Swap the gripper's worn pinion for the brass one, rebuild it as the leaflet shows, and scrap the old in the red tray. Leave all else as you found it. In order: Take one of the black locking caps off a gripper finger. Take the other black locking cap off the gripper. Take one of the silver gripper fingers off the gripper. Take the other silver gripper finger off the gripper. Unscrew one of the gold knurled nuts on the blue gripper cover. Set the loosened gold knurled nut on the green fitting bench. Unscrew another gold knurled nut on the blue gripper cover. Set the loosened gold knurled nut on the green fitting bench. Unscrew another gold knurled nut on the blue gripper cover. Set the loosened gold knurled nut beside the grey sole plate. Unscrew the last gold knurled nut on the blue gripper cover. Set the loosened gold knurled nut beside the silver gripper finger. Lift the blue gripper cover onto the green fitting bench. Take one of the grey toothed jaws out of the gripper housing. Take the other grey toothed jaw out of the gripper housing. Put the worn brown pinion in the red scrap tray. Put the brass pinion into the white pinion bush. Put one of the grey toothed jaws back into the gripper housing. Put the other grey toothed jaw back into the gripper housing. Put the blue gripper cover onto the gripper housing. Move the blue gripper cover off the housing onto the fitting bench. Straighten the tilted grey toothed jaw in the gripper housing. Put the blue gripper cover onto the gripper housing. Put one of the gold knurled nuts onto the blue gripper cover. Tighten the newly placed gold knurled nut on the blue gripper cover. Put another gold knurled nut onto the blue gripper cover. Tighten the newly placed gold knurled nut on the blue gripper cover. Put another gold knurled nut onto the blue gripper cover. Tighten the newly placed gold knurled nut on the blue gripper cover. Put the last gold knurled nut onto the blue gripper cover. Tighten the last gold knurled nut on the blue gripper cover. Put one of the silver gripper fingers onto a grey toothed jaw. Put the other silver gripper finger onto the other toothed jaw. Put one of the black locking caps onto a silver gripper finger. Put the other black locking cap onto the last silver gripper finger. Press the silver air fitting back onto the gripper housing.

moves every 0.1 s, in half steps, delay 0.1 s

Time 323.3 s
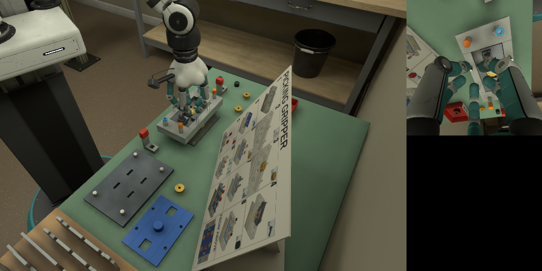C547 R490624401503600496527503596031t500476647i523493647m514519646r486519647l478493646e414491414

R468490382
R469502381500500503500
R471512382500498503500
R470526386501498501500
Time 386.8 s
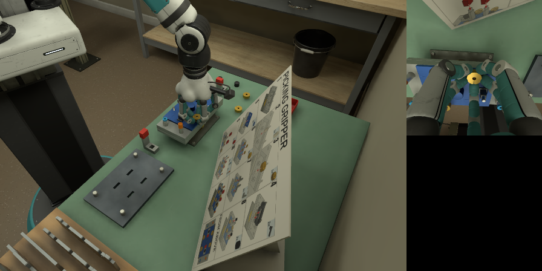C547 R494634402500600500400500491022t500482647i518494647m511515646r488516646l482494647e422499414

R497494500500472500500i500500499m500501499r500500499l500500499
R497492500500442500500t500497499i502499499m501502499r499502499l498499499
R497492500499418499500t500497499i503499499m502502499r498503499l497499499
R497494500499404499500i503499500r498502500
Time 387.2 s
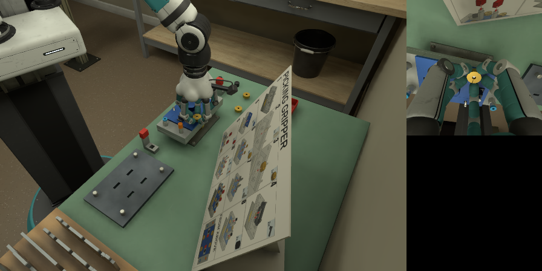C547 R494633401500600500407500464025t500480646i519494646m512517645r488516645l481493646e422499414

R497496500500400500500t500499500m500501500
R497498500500400500500m500501501r500500501l499500501
R497498500500400500500t500499501m500501501r500500501l499500501
R497498503500400500500m501501501r500501501
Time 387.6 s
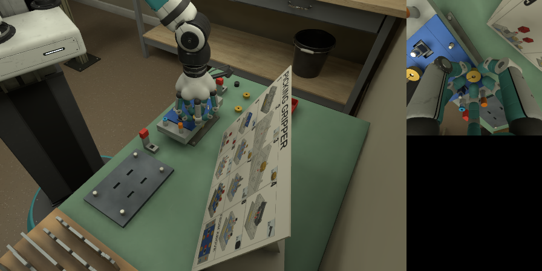C547 R494633401500600500459500409029t500478646i521493646m513518646r486518646l478493646e422499414

R499498501500398500500
R497498500500398500500
R497498500500400500500i501500501
R497498500500400500500
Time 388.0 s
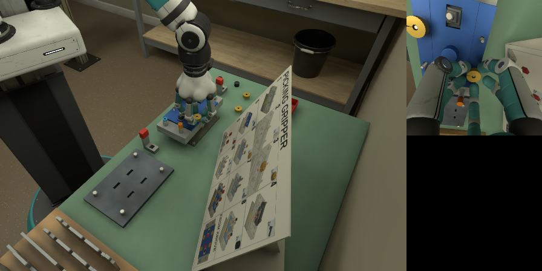C547 R494632402500600500526500403030t500477647i521493646m513519646r486519646l479492646e422499414

R497496500500398500500l499500500
R497496500500398500500
R497498500500400500500
R497498500500400500500
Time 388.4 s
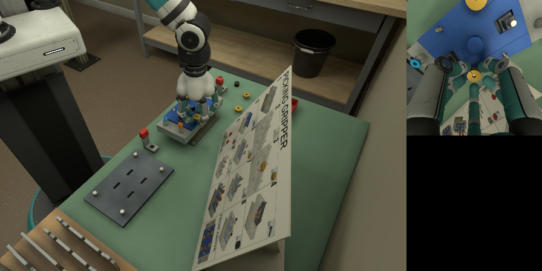C547 R494632401500600500591500458030t500477647i522493647m513519646r486519646l478493647e422499414

R497498500500398500500
R497498500500398500500
R497498500500400500500
R499498501500400500500
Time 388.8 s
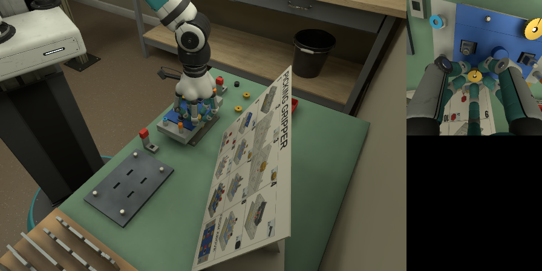C547 R494633401500600500594500534030t500477647i522493647m513519646r486519646l478493647e422499414

R497498503500400500500
R496498502500398500500
R497500500500398500500
R497502500500400500500i500499500
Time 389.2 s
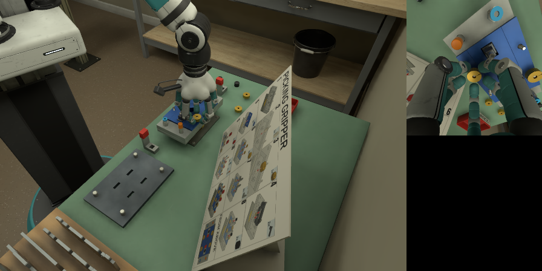C547 R494632402500600500543500590030t500477647i522494647m513519646r486519646l478493647e422499414

R497504500500402500500t500502500i498499500m500499500r501499500l501501500
R497502500501412499500t500505500i495501500m498496500r503497500l505502500
R497500500501428499500t500505500
R497498500499460499500t500505500i495502500m497496500r503496500l505501500
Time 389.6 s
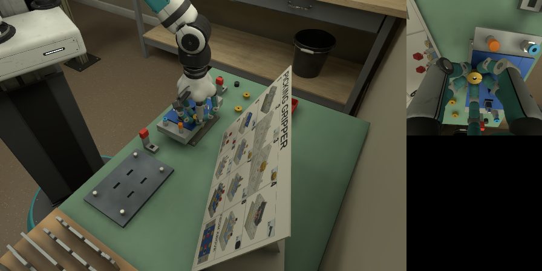C547 R494634402500600500481500598028t500479647i520493647m513518646r487518646l479493647e422499414

R497498500499488499500t500505500i495502500m497496500r503496500l505501500
Rt500501500i498500500m499499500r500499500l501500500
Rt500507496i490503494m495492495r505493495l509503495
R497500500500504500500t500512492i482505488m490485489r510486489l517506489
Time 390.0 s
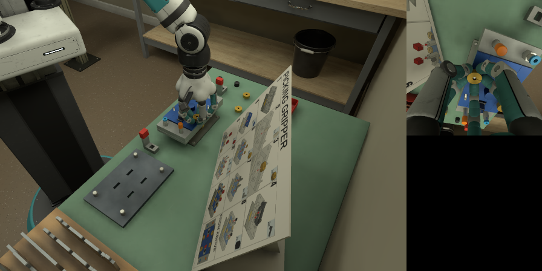C547 R494634401500600500463500593022t500482648i518494648m512516648r489516647l482494648e422499414

R499498501500528500500t500517490i477507485m486481485r514482486l522508485
R499496501500556500500t500511494i485505491m491487491r509488492l515505491
R499496501500580500500l515503491
R497496500500596500500t500513493i482507489m488486489r510485490l518503489
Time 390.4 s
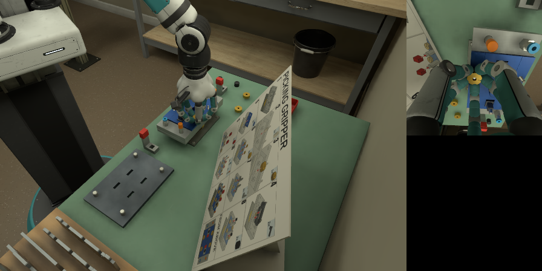C547 R494634401500600500493500600019t500483646i516494646m512514646r490515646l483496646e422499414

R497496500500600500500t500514492i480508487m486484488r511483489l520504488
R499496501500602500500t500515491i479509486m485483487r511482488l521504487
R499496501500604500500
R499496501500604500500r512483488
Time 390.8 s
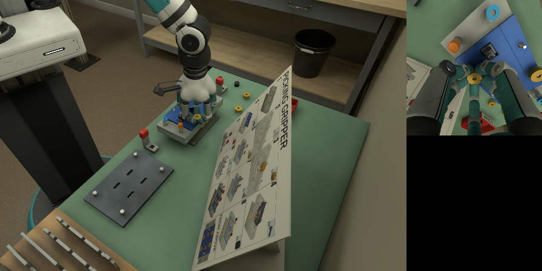C547 R494634402499600500565500576019t500483646i516494646m511514646r490514646l483495646e422499414

R499496501499602499500
R497496500499602499500
R499496499500602500500
R499496499500604500500
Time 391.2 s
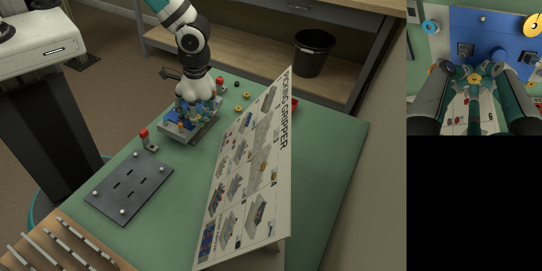C547 R494634402500600500598500517019t500483646i516495646m511514646r489514646l483495646e422499414

R499496499500604500500
R499496499501602499500
R499496499499602499500
R497496500499604499500
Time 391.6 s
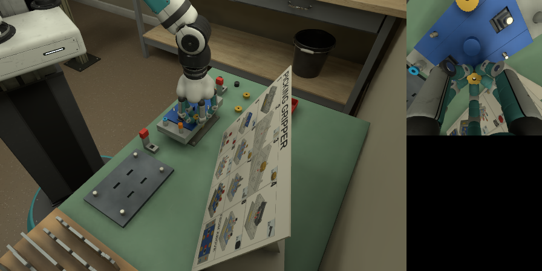C547 R494634402500600500575501434019t500483646i516495646m511514646r490514646l483495646e422499414

R497496500500604500500
R499496499500602500500
R499496499500602500500
R497496500500602500500
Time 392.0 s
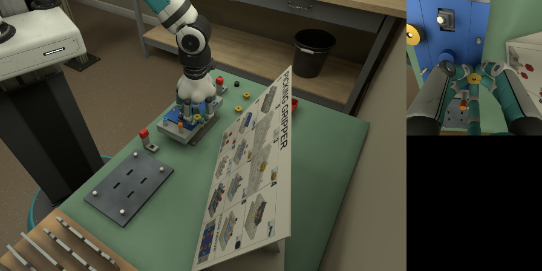C547 R494634402500600500506500400019t500483646i516495646m510514646r489514646l483495646e422500414

R497496500499602499500
R497498500499604499500
R497496500500604500500
R497496500500602500500
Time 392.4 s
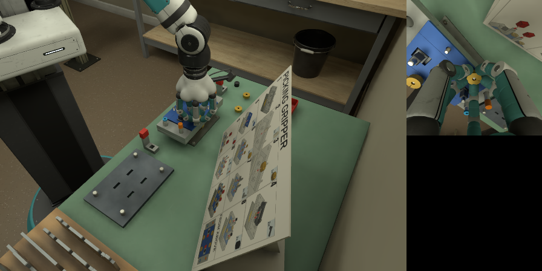C547 R494634402500600500433500426019t500483646i516495646m511514646r489514646l483495646e422499414

R497498500500600500500i480507486m487484487r514484487
R497496500500588500500
R497496500500570500500
R497496500500542500500t500511494i486507491m490489492r509488492l516502491
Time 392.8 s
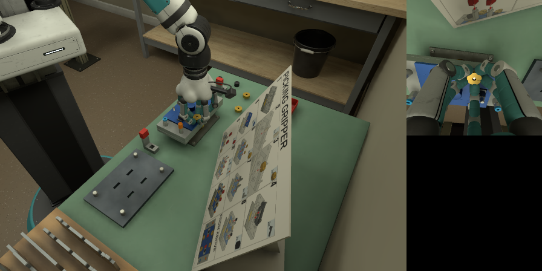C547 R494634402500600500401500487019t500483646i516494646m511514646r491515646l483495646e422499414

Ri486508492r507488493
Ri485509491m489488491r507486492l516502491
Rt500513493i483510489m487486489r508484490l519503489
Rt500511494i485508491m489488491r507486491l516503491
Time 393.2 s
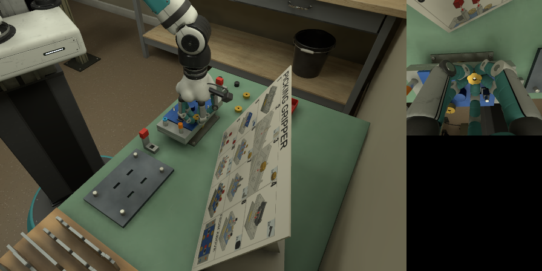C547 R494634402500600500400500500019t500483646i516493646m511514646r491516646l483495646e422499414

Rt500504498i494503497m496495497r503495497l506501497
Rt500499500i500499500m501500500r500501500l499500500
Ri501500500m500501500
Rt500499500i501500500m500501500r500501500l500499500
Rr500501500l500499500
Rt500498499i503500499m501502499r499502499l498499499
Rt500496499i504499499m502503499r498503499l497499499
Rt500497500i503499500r498502500
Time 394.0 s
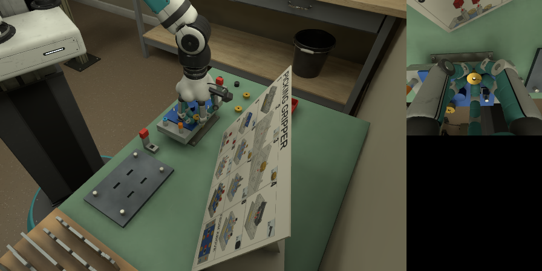C547 R494634401500600500400500499024t500481646i518492647m513516646r490518646l481494647e422499414

Ri503499500r499501500
Rt500499501i502500501m500501501r499500501l499499501
Rr499499501
Rt500499500r498499501
Ri500501500
Ri500501500r499500500
